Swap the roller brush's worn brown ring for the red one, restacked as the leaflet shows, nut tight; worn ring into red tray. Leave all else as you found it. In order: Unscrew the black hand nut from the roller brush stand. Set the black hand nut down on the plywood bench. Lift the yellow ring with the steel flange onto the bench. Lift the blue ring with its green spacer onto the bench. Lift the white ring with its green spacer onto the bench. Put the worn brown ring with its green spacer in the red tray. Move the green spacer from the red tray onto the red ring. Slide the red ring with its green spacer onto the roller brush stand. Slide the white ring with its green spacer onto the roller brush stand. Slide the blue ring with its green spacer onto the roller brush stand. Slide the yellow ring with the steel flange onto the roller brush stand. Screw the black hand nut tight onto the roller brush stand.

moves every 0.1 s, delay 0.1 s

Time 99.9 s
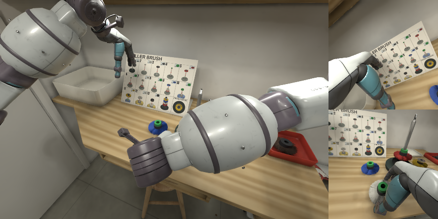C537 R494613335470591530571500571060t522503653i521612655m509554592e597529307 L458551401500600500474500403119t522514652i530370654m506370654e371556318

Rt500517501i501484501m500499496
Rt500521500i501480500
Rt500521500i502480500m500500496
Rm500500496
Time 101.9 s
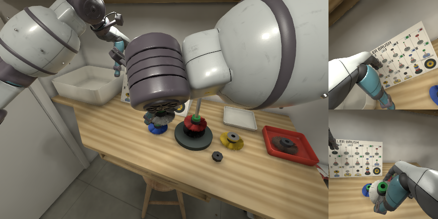C537 R501563338470590530571500571058t522504654i522610655m509555579e608500295 L458550400500600500474500403119t522514652i530370654m506370654e372556318

R531461518t502521500m500501499e529485473
R537468521e532493472
R543479523
R547487526500500500500
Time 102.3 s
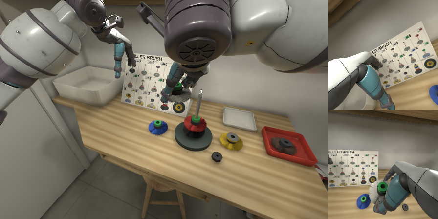C537 R515549346470591530571500571058t523504654i522610655m509556578e620495284 L458551401500600500474500403119t522514652i530370654m506370654e371557318

R546496525
R541502523
R530505517
R516508509
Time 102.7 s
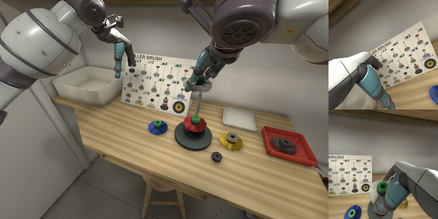C537 R533547356470591529570501571058t523504654i522610655m509556578e633500274 L458551401500600500474500403119t522514652i530370654m506370654e371557318

R506507503
hold
hold
hold
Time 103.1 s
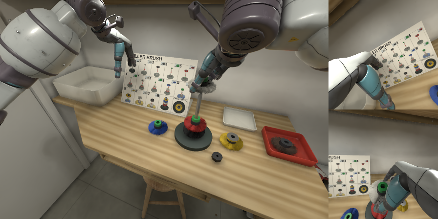C537 R536550357470591530570500571058t523504654i522610655m509556578e636503272 L458551401500600500474500403119t522514652i530370654m506370654e371557318

R501504500e500498499
R501508499
R501510499
R501511499
R501512500
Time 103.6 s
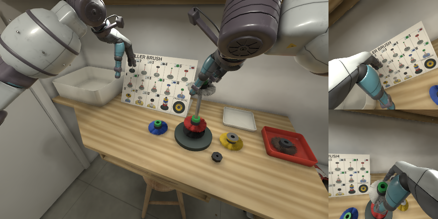C537 R536552357470591530570500571058t523504654i522610655m509556578e636504272 L458551401500600500474500403119t522514652i530370654m506370654e371557318

R500512500
R500510500
R500508500
hold
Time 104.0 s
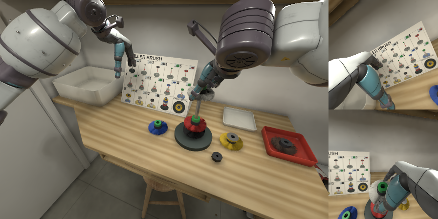C537 R536557357470591530570500571058t523504654i522610655m509556578e637506272 L458551401500600500474500403119t522514652i530370654m506370654e371557318

hold
hold
R500508500
R500518500
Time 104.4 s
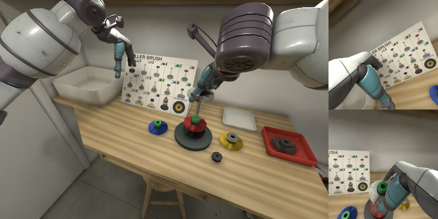C537 R536558357470591530570500571058t523504654i522610655m509556578e637507272 L458551401500600500474500403119t522514652i530370654m506370654e371557318

R500529501
R500536501e502515504
R500540500
R500537500
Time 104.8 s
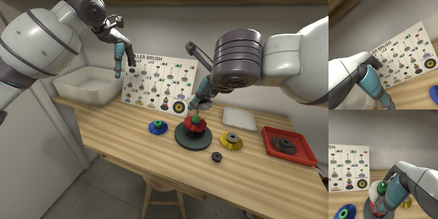C537 R536569357470591530570500571058t523504654i521610655m509556578e637512274 L458551401500600500474500403119t522514652i530370654m506370654e371557318

R500530500
R500522500
R500515500
R500510500t500521500
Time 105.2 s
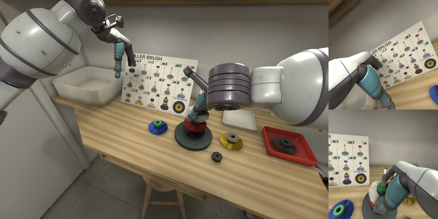C537 R536582357470591530570500571058t523504654i521610655m509556578e637519276 L458551401500600500474500403119t522514652i530370654m506370654e371556318

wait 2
Rt500516500i501485500
R500500501t500505500i500495500
Rt500499500i500501500
hold
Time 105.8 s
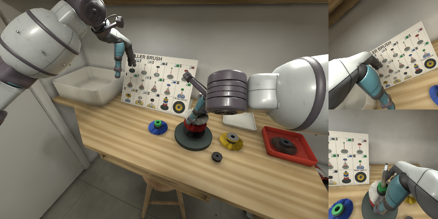C537 R536585357470591530570500571060t523503654i521611655m509556578e637521276 L458551401500600500474500403119t522514652i530370654m506370654e371557318

Ri500501500
R500498500t500500501
R500490500t500498500i500503500
R500480500t500493500i500508500m500499504e500485496
R500468500t499491499i500509500m500498508
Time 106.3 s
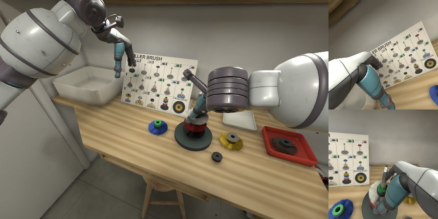C537 R536582357470591530571500571064t523501654i521614655m509556578e637520276 L458551401500600500474500403119t522514652i530370654m506370654e371556317

R500460499t499494500i500506500m500499511
R500456499i500503500m500499509
R500456500m500501506
R500457500m500501503e498475493
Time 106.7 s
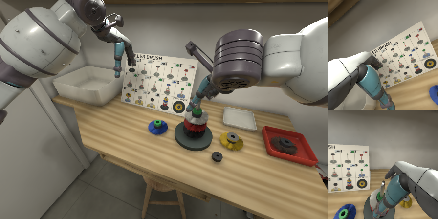C537 R536565357470591530571500571075t521493654i521623655m509554590e637511274 L458551401500600500474500403119t522514652i530370654m506370654e371556318

R498459500m500501502
R493465502t500500499
R486476504
R472487509
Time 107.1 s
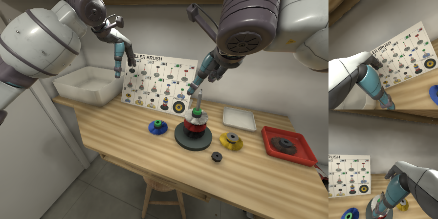C537 R534549358470590530571500571074t522494654i521622655m509555592e635502272 L458551401500600500474500403119t522514652i530370654m506370654e371557318

R459495514t500499500
R451505516e459491535
R450513516
R454523514
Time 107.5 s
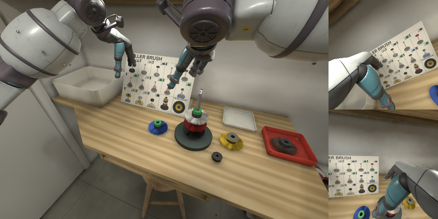C537 R517548363470591529570500571075t522493653i521622655m509555593e623498283 L458551401500600500474500403119t522514652i530370654m506370654e371556318

R461532512
R469541510
R475546508
R481550506e481523518
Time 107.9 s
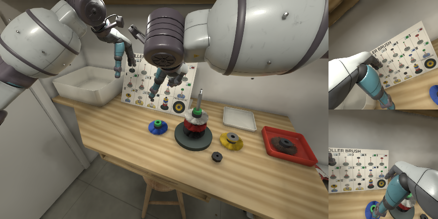C537 R502563368470591529571500571075t522493653i521622655m509555593e608503296 L458551401500600500474500403119t522514652i530370654m506370654e371556318

R486551505
R490552503
R493552502
R496548501
